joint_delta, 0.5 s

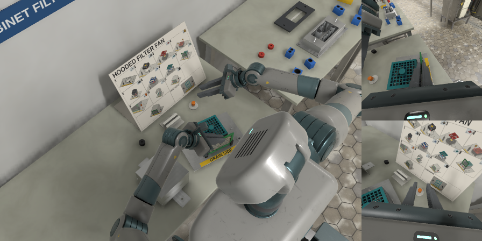R joints -10 61 -7 108 -106 34 -22, 560 -428 120, 66 40 -64, 52 -85 0, 31. L joints 32 -3 -68 93 -122 65 -36, 354 -315 104, -24 -72 -65, -95 31 1, 4. Torso joints 924. Camera 16 247 1273, 37 -37 -85, -72 -70 -1

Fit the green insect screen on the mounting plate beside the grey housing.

L495501497483504489483496
